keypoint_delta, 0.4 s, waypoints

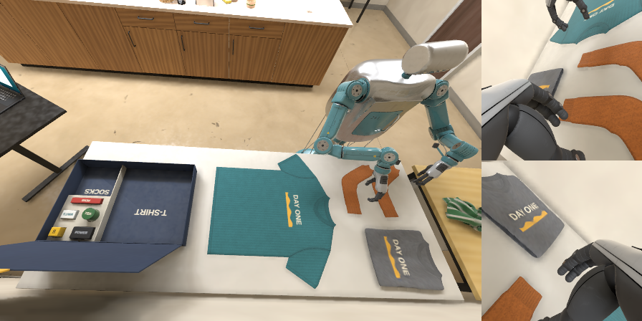R 738 882 338, 0 100 0, -6 0 -100, 68, tips 15 5 124, 21 88 126, 4 88 126. L 1051 882 424, 0 100 0, 69 0 73, 48, tips 15 -15 125, 21 -78 126, 4 -78 125. Base. Camera 1049, 5 87 49, 100 -6 0

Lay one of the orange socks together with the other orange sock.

R499500500501500501501500501 L499499500498501497504501504t500499500i500500500m500500500 B500507500
